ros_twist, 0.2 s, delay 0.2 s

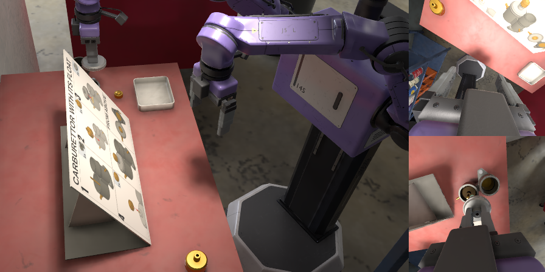R 566 -471 143, 0 0 -100, -43 -90 0, 21. L 491 -25 247, 0 0 -100, 0 -100 0, 94. Base. Camera 984 522 947, -46 -52 -72, -81 58 10

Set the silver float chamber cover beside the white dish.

right_twist: {linear: {x: -0.130, y: -0.052, z: -0.158}, angular: {x: 0.00, y: 0.00, z: 0.00}}
right_gripper: {position: 0.011}
left_twist: {linear: {x: 0.000, y: 0.000, z: 0.000}, angular: {x: 0.00, y: 0.00, z: 0.00}}
left_gripper: {position: 0.094}
cmd_vel: {linear: {x: 0.000, y: 0.000}, angular: {z: 0.00}}
